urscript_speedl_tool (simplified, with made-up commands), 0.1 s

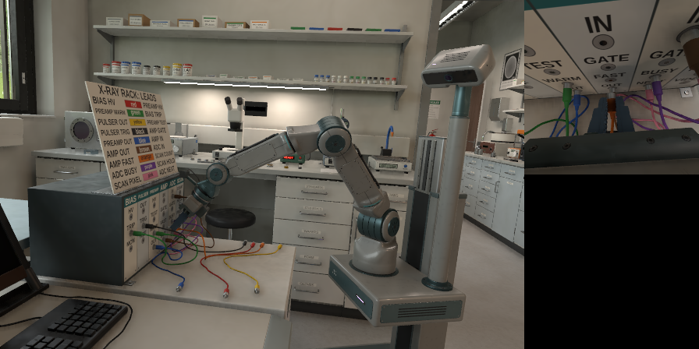R -253 344 1106, -60 79 8, 14 1 99, 11. Base. Camera 439, 1 15 99, 100 -6 0

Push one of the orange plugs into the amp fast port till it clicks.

speedl(in_tool([0.032, 0.008, 0.024, 0.00, 0.00, 0.00]), a=5)
rq_move(255)
set_base([0.000, 0.000, 0.00])
